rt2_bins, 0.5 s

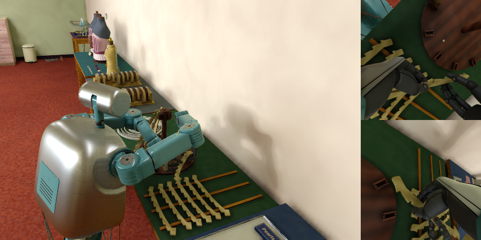R 569 -118 118, -35 15 -92, 38 -88 -29, 22, tips 15 28 124, 21 64 125, 4 65 125. L 491 -149 124, 90 -26 -35, 29 -23 93, 3, tips 15 -36 125, 22 -53 127, 4 -55 125. Base. Camera -361 -962 950, 65 62 -44, 71 -71 4

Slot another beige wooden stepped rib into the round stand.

0 128 128 129 128 128 128 150 128 120 128 128 136 128 128 136 128 128 128 128 128 128 128 255 128 128 128 128 128 128 128 128 128 128 128 128
